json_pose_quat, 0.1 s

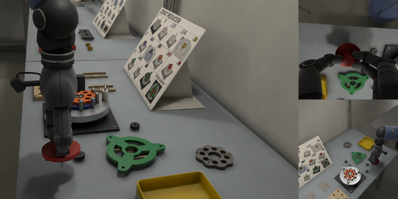R 347 -703 76, 0 1 -100, 30 95 1, 20, tips 0 -23 158, 15 19 160, -15 19 160. Base. Camera 140 -1259 450, 56 72 -41, 81 -58 8
{"arm": {"position": [0.347, -0.703, 0.076], "rotation": [0.001, 0.152, 0.988, 0.004], "gripper": 0.020, "thumb": [0.000, -0.023, 0.158], "index": [0.015, 0.019, 0.160], "middle": [-0.015, 0.019, 0.160]}, "base": [0.000, 0.000, 0.000]}

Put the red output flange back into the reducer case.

{"arm": {"position": [0.366, -0.672, 0.104], "rotation": [-0.002, 0.152, 0.988, 0.007], "gripper": 0.005, "thumb": [0.000, -0.016, 0.155], "index": [0.015, 0.013, 0.157], "middle": [-0.015, 0.013, 0.157]}}
